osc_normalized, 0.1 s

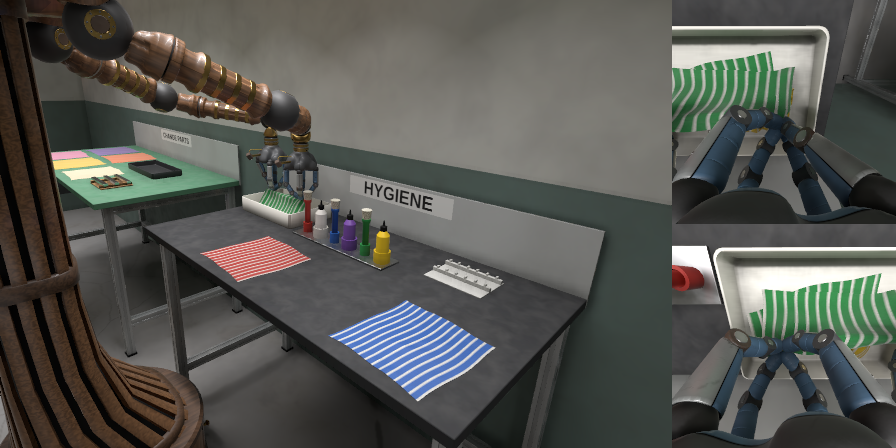R 801 -21 92, 1 0 -100, 71 71 1, 1, tips 0 -15 173, 13 -4 172, -1 6 171, -11 -1 172. L 799 167 93, 1 0 -100, -71 71 0, 0, tips 0 3 181, 15 0 172, 4 -11 174, -9 -7 183. Base. Camera -206 -1243 529, 66 67 -33, 72 -70 2

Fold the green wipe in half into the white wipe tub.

[-0.036, 0.005, 0.088, 0.000, 0.000, 0.000, 1.00, 0.000, 0.000, 0.000, 0.000, 0.000, 0.000, 0.000, 0.000, 0.000, 0.000, 0.000, 0.000, -0.036, 0.007, 0.089, 0.000, 0.000, 0.000, 1.00, 0.000, 0.000, 0.000, 0.000, 0.000, 0.000, 0.000, 0.000, 0.000, 0.000, 0.000, 0.000, 0.000, 0.000, 0.000]
